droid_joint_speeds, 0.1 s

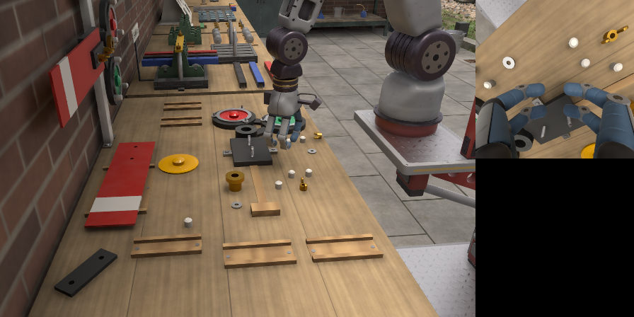R joints -11 21 138 -2 22 -45, 633 64 55, -2 -2 -100, 53 84 -2, 25, tips 19 -21 131, 18 20 130, -18 21 131, -18 -20 131. Torso joints 404. Base. Camera 833 1012 522, -8 -88 -47, -100 9 -1

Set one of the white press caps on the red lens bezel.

[-0.43, 0.23, -0.17, 0.02, -0.06, 0.41, 0.80, 0.000, 0.000, 0.000, 0.000, 0.000, 0.000, 0.000, 0.000, 0.000, 0.000, 0.000, 0.000, 0.000, 0.000, 0.000, 0.00]
